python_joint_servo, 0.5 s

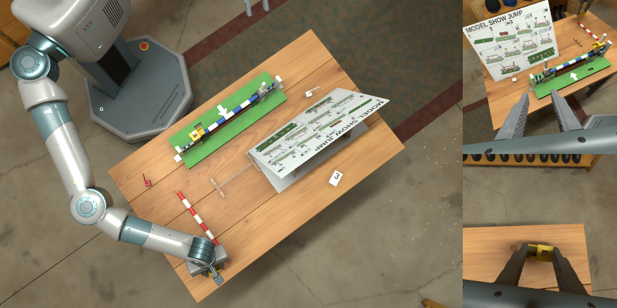R joints 82 39 -85 54 -113 75 51, 819 -498 864, 27 -22 -94, -55 -83 4, 48. L joints 80 70 -45 132 -84 81 24, 509 262 1150, 49 -42 -77, -64 -76 0, 44. Torso joints 665. Base. Camera 760 -302 2292, -7 12 -99, 85 53 1
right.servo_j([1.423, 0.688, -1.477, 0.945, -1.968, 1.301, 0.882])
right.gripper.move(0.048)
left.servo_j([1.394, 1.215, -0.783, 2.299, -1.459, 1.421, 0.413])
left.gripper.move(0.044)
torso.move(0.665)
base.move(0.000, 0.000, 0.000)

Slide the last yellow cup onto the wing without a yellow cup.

right.servo_j([1.581, 0.566, -1.618, 1.099, -1.894, 1.606, 0.489])
right.gripper.move(0.038)
left.servo_j([1.397, 1.213, -0.782, 2.298, -1.458, 1.424, 0.414])
torso.move(0.664)
